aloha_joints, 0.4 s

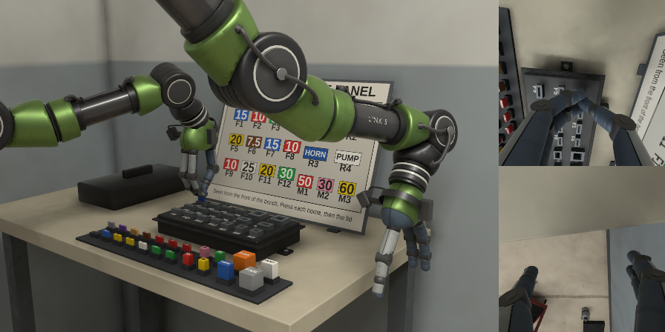R joints 18 38 40 -13 -116 -19, 570 -400 4, 0 0 -100, 100 0 0, 126, tips 0 -75 146, 12 74 147, -12 74 147. L joints -23 10 95 -17 -68 -154, 562 52 75, 0 0 -100, 100 3 0, 0, tips 0 3 144, 12 -4 145, -12 -3 146. Torso joints 752. Base. Camera -225 -773 376, 73 64 -22, 66 -75 -1
[-0.395, 0.169, 1.655, -0.293, -1.185, -2.693, 0.00, 0.000, 0.003, 0.144, 0.012, -0.004, 0.145, -0.012, -0.003, 0.146, 0.309, 0.656, 0.700, -0.218, -2.021, -0.336, 1.00, 0.000, -0.075, 0.146, 0.012, 0.074, 0.147, -0.012, 0.074, 0.147, 0.752, 0.000, 0.000, 0.000]

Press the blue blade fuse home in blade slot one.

[-0.395, 0.176, 1.674, -0.291, -1.209, -2.701, 0.05, 0.000, 0.014, 0.145, 0.012, -0.013, 0.147, -0.012, -0.013, 0.147, 0.309, 0.657, 0.696, -0.218, -2.017, -0.336, 1.00, 0.000, -0.075, 0.146, 0.012, 0.074, 0.147, -0.012, 0.074, 0.147, 0.753, 0.000, 0.000, 0.000]
